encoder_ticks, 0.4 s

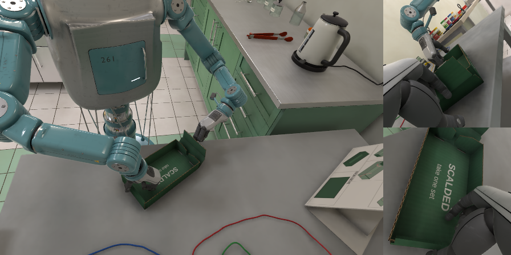R joints 77 26 -85 78 79 -68 -23, 519 -112 29, -9 -34 -94, 27 90 -35, 39, tips 15 10 124, 15 83 125, 6 44 74. L joints 27 40 -25 98 91 -63 -58, 460 160 48, 9 -35 -93, -24 90 -37, 20, tips 15 -22 124, 15 -71 125, 6 -44 74. Torso joints 307. Base. Camera 824 -227 695, -50 46 -74, 55 82 14
2927,2340,1086,2931,2949,1280,1786,39,15,10,124,15,83,125,6,44,74,2352,2499,1768,3168,3087,1331,1386,20,15,-22,124,15,-71,125,6,-44,74,307,0,0,2048

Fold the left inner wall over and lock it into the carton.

2923,2335,1078,2920,2946,1275,1781,41,16,10,124,16,86,126,7,44,74,2388,2456,1741,3195,3046,1347,1453,20,15,-22,124,15,-71,125,6,-43,75,307,0,0,2048
